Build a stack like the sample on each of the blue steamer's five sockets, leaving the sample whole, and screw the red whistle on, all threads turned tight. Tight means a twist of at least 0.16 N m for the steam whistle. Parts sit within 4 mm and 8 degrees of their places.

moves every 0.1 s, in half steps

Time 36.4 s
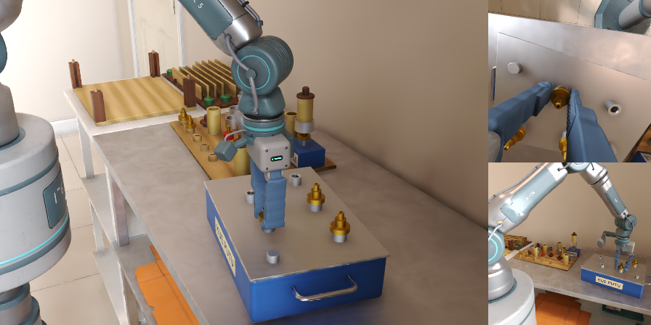C525 R507618445501600501473499596030e438491471

hold
hold
R497498501500500500511
hold
hold
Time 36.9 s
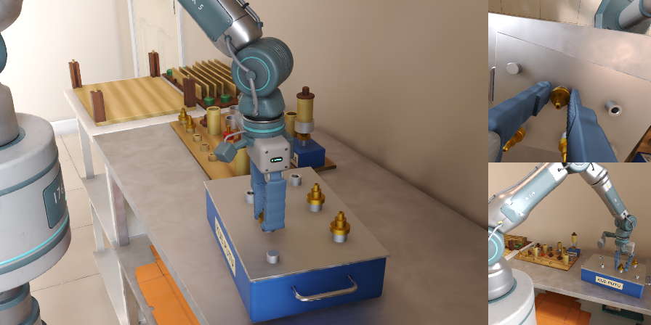C525 R507618445501600501473499596031e438491471

hold
R499498502
hold
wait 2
R497494503
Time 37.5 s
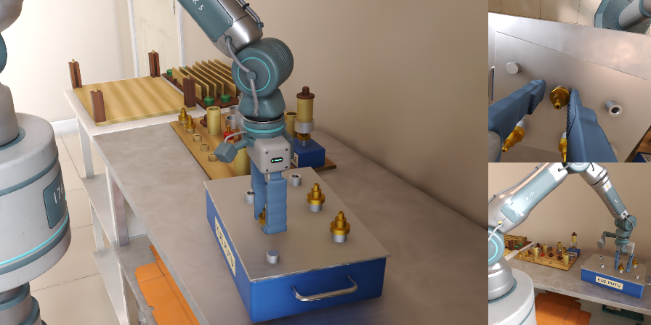C525 R507618445501600501473499596041e439492471

R496488505
R496474505
R497458507
R495438517
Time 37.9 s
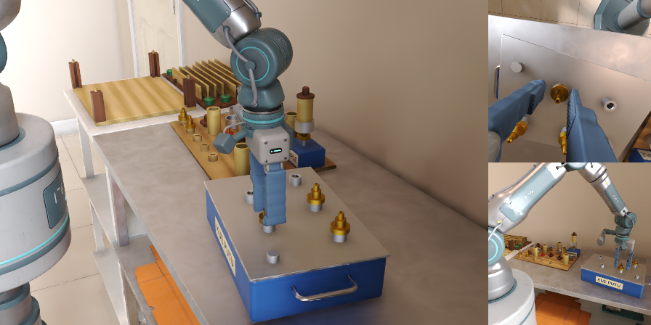C525 R507614445501600501473499596041e436489472

R487428536
R476446572500504500500
R468474606500506500500
R466496625499508502500
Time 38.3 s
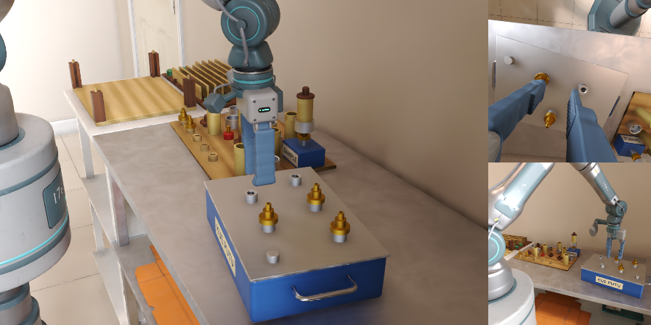C525 R503603460502600501475500597041e429480481

R464506630499508502500
R461512631502508501500
R461512631502508501500
R461510631502510501500
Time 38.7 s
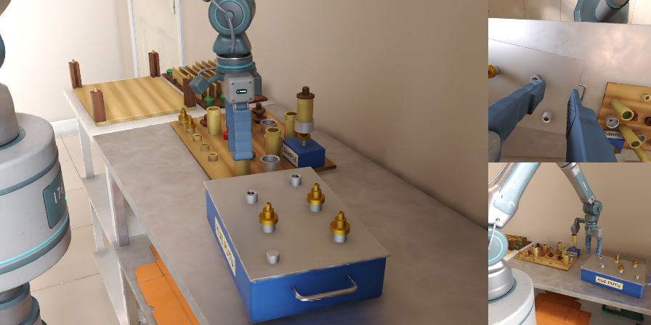C525 R495605488501600500481501598041e425475494

R463510632503510499500
R461510631503508499500
R461512631502508501500
R464512630502508501500
